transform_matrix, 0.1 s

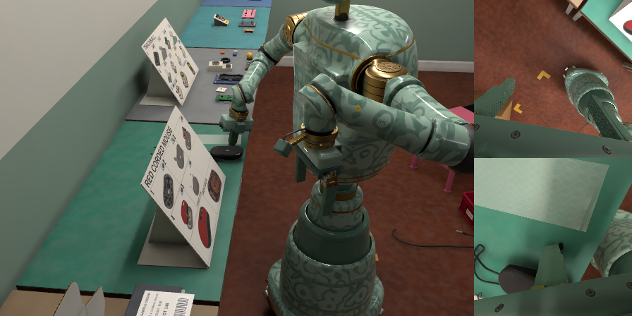R 291 -286 14, 21 -1 -98, -98 -7 -21, 0. L 340 442 326, 0 0 -100, 0 -100 0, 110. Base. Camera 725 1137 903, -26 -81 -53, -95 31 -1
right matrix: 0.072 -0.976 0.207 0.291 -0.997 -0.074 -0.006 -0.286 0.021 -0.206 -0.978 0.014; gripper: 0.000
left matrix: 1.000 0.001 0.001 0.340 0.001 -1.000 -0.002 0.442 0.001 0.002 -1.000 0.326; gripper: 0.110
base: 0.000 0.000 0.000

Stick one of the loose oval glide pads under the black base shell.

right matrix: 0.232 -0.954 0.188 0.277 -0.973 -0.231 0.027 -0.285 0.017 -0.189 -0.982 0.009
left matrix: 1.000 0.001 0.002 0.339 0.001 -1.000 -0.001 0.441 0.002 0.001 -1.000 0.327
